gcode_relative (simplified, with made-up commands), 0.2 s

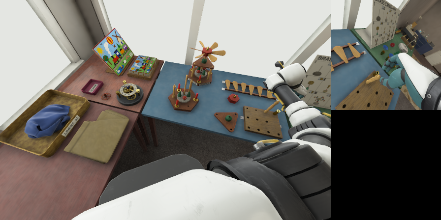R 271 -802 177, -2 -8 -100, -26 -96 9, 24, tips 15 27 124, 24 66 125, 6 67 126, -10 40 66, -22 39 60. Base. Camera 57 -30 732, 52 -18 -83, -32 -95 0

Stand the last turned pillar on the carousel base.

G91 G1 X0.5 Y0.7 Z-13.6 A-0.4 B0.2 C0.0 S24.3
